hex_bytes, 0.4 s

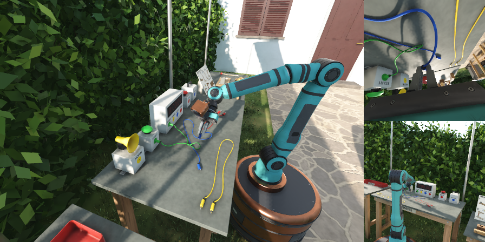R 111 517 737, -34 74 -58, 85 -1 -52, 11. Camera 618, 1 51 86, 100 -1 0

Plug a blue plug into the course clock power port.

9976196BCA4F822AAFFFF
